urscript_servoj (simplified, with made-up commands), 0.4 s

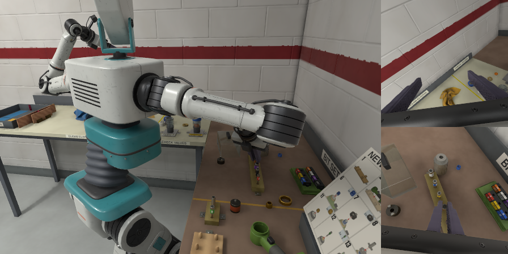R joints 64 86 -89 131 -138 51 58, 436 -345 65, 55 3 -83, 6 -100 0, 12. L joints -28 72 94 131 -96 95 11, 359 482 467, 88 15 -45, 4 -97 -24, 128. Torso joints 329. Base. Camera -379 -713 564, 69 62 -38, 66 -75 -2
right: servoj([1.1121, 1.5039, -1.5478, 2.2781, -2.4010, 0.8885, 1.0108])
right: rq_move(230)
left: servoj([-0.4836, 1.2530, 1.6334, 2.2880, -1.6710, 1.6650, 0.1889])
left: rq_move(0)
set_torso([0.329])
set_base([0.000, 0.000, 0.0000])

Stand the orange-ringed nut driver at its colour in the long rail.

right: servoj([1.1749, 1.5463, -1.4741, 2.2946, -2.2449, 0.9462, 0.9111])
right: rq_move(255)
left: servoj([-0.4841, 1.2540, 1.6328, 2.2883, -1.6716, 1.6645, 0.1899])
